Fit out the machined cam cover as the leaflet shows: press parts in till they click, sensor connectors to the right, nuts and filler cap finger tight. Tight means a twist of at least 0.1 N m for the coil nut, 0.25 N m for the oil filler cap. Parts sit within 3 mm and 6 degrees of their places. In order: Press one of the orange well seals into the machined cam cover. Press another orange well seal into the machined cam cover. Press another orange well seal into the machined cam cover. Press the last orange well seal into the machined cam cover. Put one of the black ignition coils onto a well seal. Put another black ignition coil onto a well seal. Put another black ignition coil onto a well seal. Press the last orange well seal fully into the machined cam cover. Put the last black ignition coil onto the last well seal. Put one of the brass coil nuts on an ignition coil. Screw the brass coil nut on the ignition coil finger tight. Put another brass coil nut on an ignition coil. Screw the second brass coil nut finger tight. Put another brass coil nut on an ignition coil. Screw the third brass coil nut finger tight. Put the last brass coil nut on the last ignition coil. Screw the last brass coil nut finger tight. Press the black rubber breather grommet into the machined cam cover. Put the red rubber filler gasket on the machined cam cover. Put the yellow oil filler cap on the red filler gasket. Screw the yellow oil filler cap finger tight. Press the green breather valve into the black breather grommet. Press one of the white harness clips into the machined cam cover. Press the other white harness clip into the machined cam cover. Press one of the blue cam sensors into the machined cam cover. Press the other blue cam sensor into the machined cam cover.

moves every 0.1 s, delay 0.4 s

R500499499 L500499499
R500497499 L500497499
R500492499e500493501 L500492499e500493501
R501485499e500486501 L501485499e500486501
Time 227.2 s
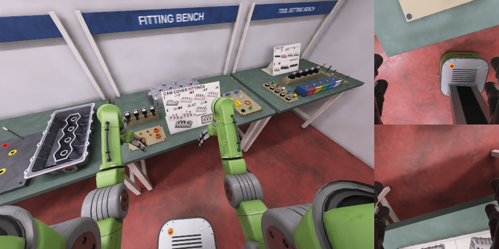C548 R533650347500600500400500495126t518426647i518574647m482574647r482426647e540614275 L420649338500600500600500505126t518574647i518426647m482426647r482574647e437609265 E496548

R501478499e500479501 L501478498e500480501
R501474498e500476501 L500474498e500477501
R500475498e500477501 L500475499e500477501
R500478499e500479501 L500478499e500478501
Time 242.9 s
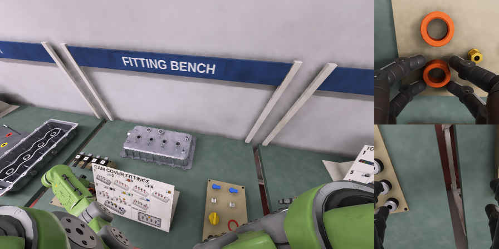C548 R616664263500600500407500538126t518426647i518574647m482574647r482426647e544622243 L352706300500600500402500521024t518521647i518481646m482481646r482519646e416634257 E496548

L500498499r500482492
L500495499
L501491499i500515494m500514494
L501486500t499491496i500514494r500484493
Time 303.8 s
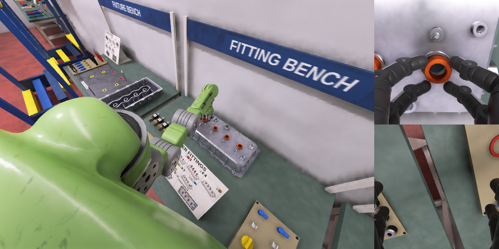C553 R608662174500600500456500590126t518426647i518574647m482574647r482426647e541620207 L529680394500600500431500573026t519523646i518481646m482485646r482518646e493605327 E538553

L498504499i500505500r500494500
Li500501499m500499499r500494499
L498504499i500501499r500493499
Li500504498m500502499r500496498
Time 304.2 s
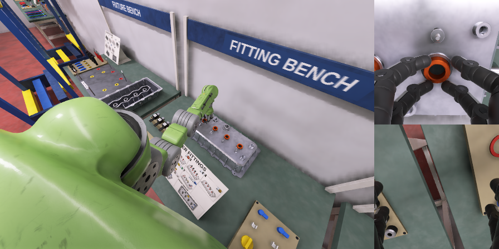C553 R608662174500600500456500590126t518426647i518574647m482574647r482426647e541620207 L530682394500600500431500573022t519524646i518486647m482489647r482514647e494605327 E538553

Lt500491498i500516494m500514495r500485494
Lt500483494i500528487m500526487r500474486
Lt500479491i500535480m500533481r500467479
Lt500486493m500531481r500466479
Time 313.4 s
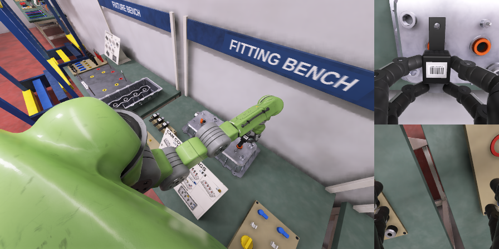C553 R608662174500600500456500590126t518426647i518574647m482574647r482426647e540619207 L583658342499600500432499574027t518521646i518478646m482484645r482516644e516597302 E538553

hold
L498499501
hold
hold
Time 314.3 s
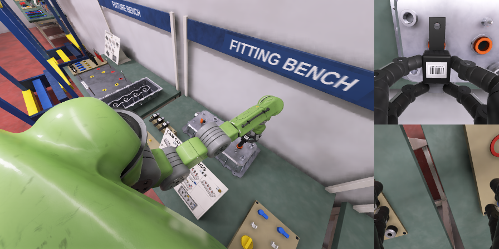C553 R608662174500600500456500590126t518426647i518574647m482574647r482426647e541619207 L583659342500600500432500574027t518521646i518478646m482484645r482516644e516597302 E538553

L497532499t500475489i500534484m500528485r500473486
L497543499
L498539501
L500518502
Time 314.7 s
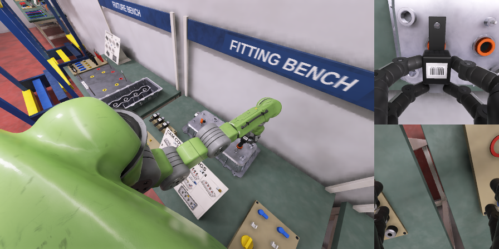C553 R608662175500600500456500590126t518426647i518574647m482574647r482426647e541620208 L583662343500600501432500573027t518521646i518478645m482484644r482516644e517599303 E538553

L498510500
L497507498
L498505499
hold
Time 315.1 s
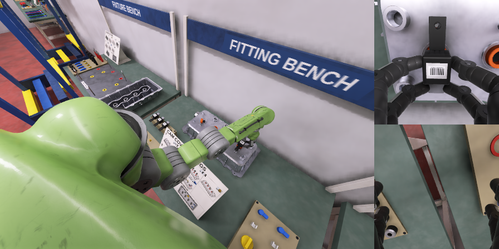C553 R608662174500600500456500590126t518426647i518574647m482574647r482426647e540619207 L582676342499600500432500573027t518521646i518478645m482484644r482516644e516604302 E538553

hold
L499500500
Lt500481492i500527489m500521490r500479490
L499499500t500493498i500510498m500508498r500492498
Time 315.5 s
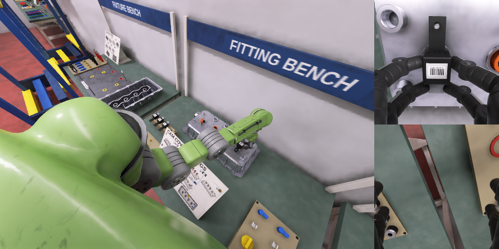C553 R608662174500600500456500590126t518426647i518574647m482574647r482426647e541619208 L583679343500600500432500573027t518521646i518478645m482484644r482516644e518606303 E538553

Lt500501500i500500501m500499500r500501500
Lt500501500i500499500m500499500
Lt500501500i500499500m500499500r500501500
Lt500502500i500498500m500498500r500501500
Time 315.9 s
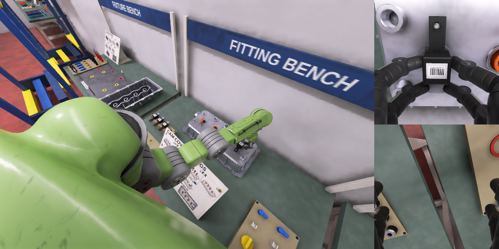C553 R608662174500600500456500590126t518426647i518574647m482574647r482426647e541619207 L583679342500600500432500573028t518522646i518478645m482484644r482516644e517606303 E538553

Lt500505500i500494500m500492500r500507500
Lt500507500i500492500m500489501r500512501
Lt500504500i500494500r500510501
Li500499501m500494501r500506501
Lm500497501r500502501
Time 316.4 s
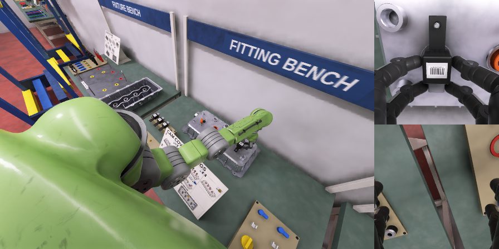C553 R608662174500600500456500590126t518426647i518574647m482574647r482426647e541619207 L583679342500600500432500573034t518525646i518475646m482481645r482519645e517606303 E538553

Li500501501r500501501
hold
hold
L497489500t500498500i500503500m500503500r500497500
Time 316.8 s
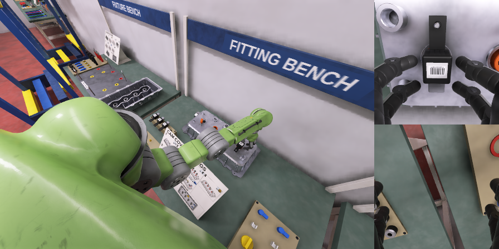C553 R608662174500600500456500590126t518426647i518574647m482574647r482426647e541619207 L583679342500600500432500573045t518530646i518469646m482471646r482530646e517606303 E538553

L492480502t500493499i500511498m500510498r500490498
L478481507t500498499i500504499m500503499r500497499e484504499
L464487511t500501500i500498500m500499500r500501500
L454493515i500495501
L449496517m500497501r500503501
L447498518
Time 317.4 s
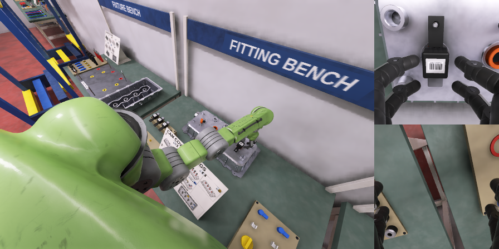C553 R608662174500600500456500590126t518426647i518574647m482574647r482426647e541619207 L581674343500600500432500573039t518528646i518473646m482473646r482527646e516605302 E538553

L447498518
L448498518500499501500
L448498517
L448499517
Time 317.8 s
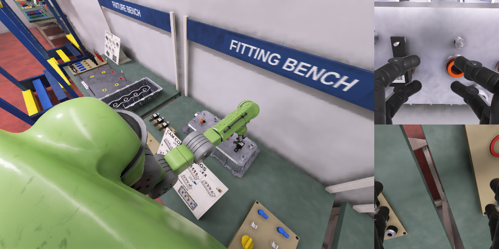C553 R608662174500600500456500590126t518426647i518574647m482574647r482426647e541619207 L564670349500600500432500573040t518528646i518472646m482472646r482528646e503610301 E538553

L448499517
L448500517
L448501518
L448501518
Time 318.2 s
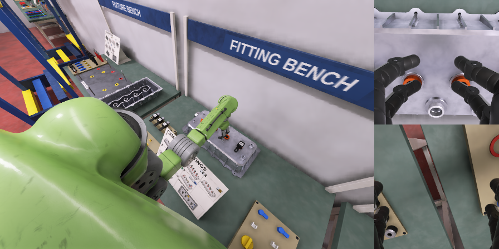C553 R608662174500600500456500590126t518426647i518574647m482574647r482426647e541620207 L542669358501600500431500572041t518529646i518472647m482472646r482528647e490613300 E538553

L448502517
L449503517
L449504516
L449504516500499501500
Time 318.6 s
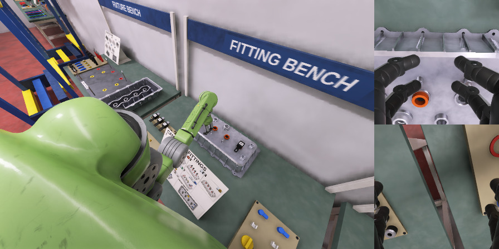C553 R608662174500600500456500590126t518426647i518574647m482574647r482426647e541620207 L519669366501600500431500572041t518529646i518472647m482472646r482528647e480615300 E538553

Re500499500 L449505517e486507510
L449506517
L450506517
L451505517
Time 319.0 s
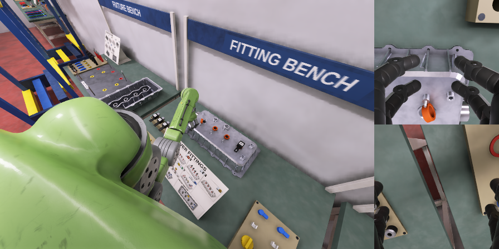C553 R608662174500600500456500590126t518426647i518574647m482574647r482426647e541620207 L497671374500600500431500572041t518529646i518472647m482472646r482528647e473617301 E538553

L453505515
L462504512
L474503508
L487501503
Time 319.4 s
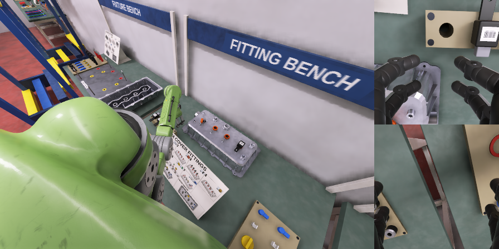C553 R608661174500600500456500590126t518426647i518574647m482574647r482426647e541618207 L475673382500600499431501572041t518529646i518472647m482472646r482528647e467618306 E538553

hold
hold
hold
hold
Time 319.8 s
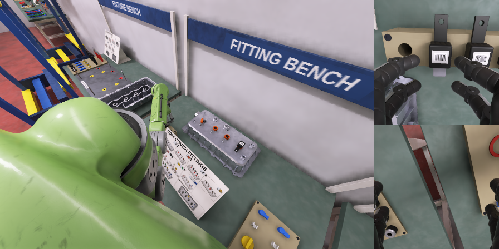C553 R608661174500600500456500590126t518426647i518574647m482574647r482426647e542618207 L458675388500600499431501572041t518529646i518472647m482472646r482528647e462618312 E538553

hold
hold
hold
L501499498
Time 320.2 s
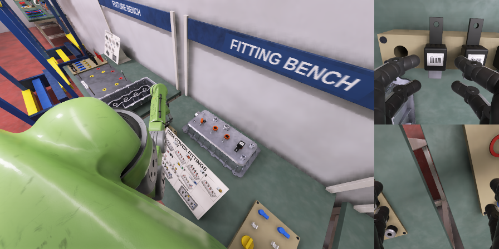C553 R608661174500600500456500590126t518426647i518574647m482574647r482426647e541618207 L457675388500600500431500572041t518529646i518472647m482472646r482528647e461618312 E538553

hold
hold
hold
L499506499e500497500
L500513499
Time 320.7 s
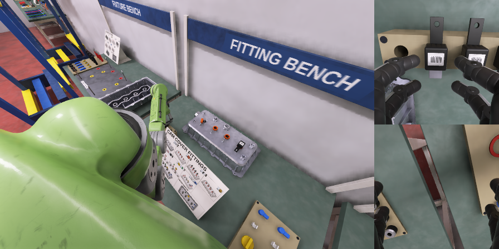C553 R608661174500600500456500590126t518426647i518574647m482574647r482426647e542618207 L458675388499600500431500572041t518529646i518472647m482472646r482528647e461618311 E538553

L500516499
L500517499500501500500
L500513499
L500509499
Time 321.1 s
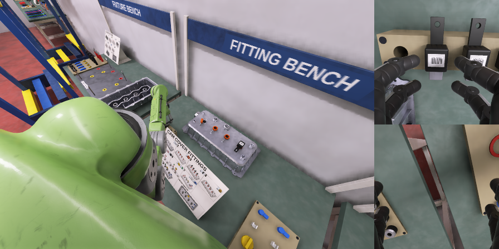C553 R608662174500600500456500590126t518426647i518574647m482574647r482426647e541619207 L458678388500600500430500572041t518529646i518472647m482472646r482528647e461618311 E538553

L500504498
L499500498
hold
Lt500498500i500503500m500503500r500497500
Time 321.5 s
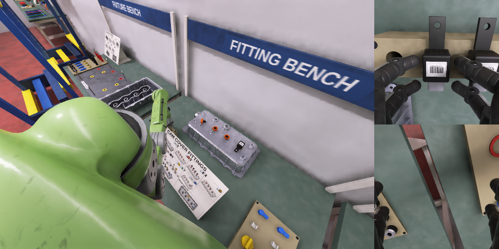C553 R608662174500600500456500590126t518426647i518574647m482574647r482426647e541619207 L458685388499600499431500573041t518529646i518472647m482472646r482528647e461620312 E538553

Lt500492500i500508500m500508500r500492500
Lt500489500i500512500m500512500r500488500
Lt500489500i500511500m500511500r500489500
Lt500495498i500510496m500508497r500492497
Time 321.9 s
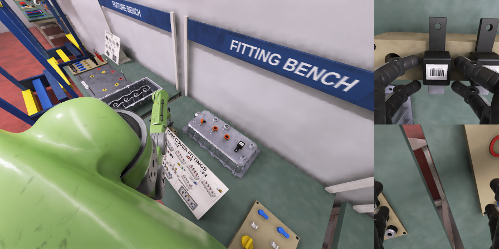C553 R608662174500600500456500590126t518426647i518574647m482574647r482426647e541619207 L458686388499600500431500572041t518529646i518472647m482472646r482528647e461621311 E538553

L500500499t500486493i500524489m500518491r500482491
Lt500476488i500536480m500529483r500471483
Li500535482m500528485
L500498499m500527486
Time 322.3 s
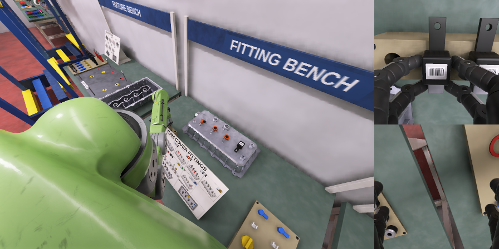C553 R608662174500600500456500590126t518426647i518574647m482574647r482426647e541619207 L458685388499600500431500573029t518522648i518477648m482482647r482517647e461621311 E538553

L500493499r500473486
L500486499
L500476499
L500470499
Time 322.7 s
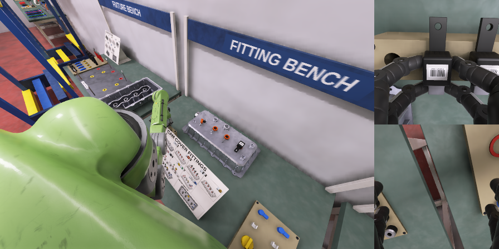C553 R608662174500600500456500590126t518426647i518574647m482574647r482426647e541619207 L458686388499600499431500572027t518522646i518478646m482484644r482516645e461621311 E538553

L500464499
L500463499
L500469499
L500479499
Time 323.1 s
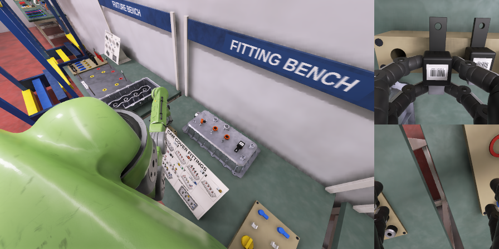C553 R608662174500600500456500590126t518426647i518574647m482574647r482426647e541619207 L458679388499600500431500572027t518522646i518478646m482484644r482516645e461619311 E538553

L499489499
L499495499t500476489m500526487
hold
hold
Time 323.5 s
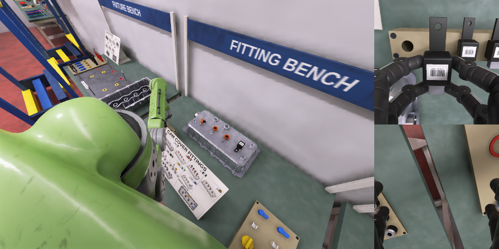C553 R608662174500600500456500590126t518426647i518574647m482574647r482426647e541619207 L458665388499600500431500572027t518522646i518478646m482484644r482516645e461613312 E538553

L510497496
L523494493
L535492490
L544491488
